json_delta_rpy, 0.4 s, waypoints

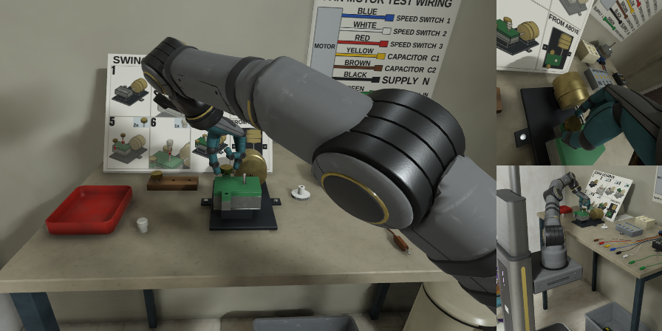R 468 318 941, 0 1 -100, 53 -85 0, 18, tips 12 18 104, 13 61 106, 5 36 62. Base. Camera -33 319 1179, 90 -8 -42, -7 -100 4

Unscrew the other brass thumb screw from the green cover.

{"arm": {"position": {"x": -1.7, "y": -0.2, "z": -0.7}, "rotation": {"roll": -0.1, "pitch": 0.3, "yaw": -1.8}, "grip": 0.18, "thumb": {"thumb_x": 0.1, "thumb_y": 2.7, "thumb_z": 0.0}, "index": {"index_x": 0.0, "index_y": -4.0, "index_z": 0.0}, "middle": {"middle_x": 0.0, "middle_y": 0.1, "middle_z": -0.1}}, "base": {"forward": 0.2, "left": 0.2, "turn_left": 0.0}}
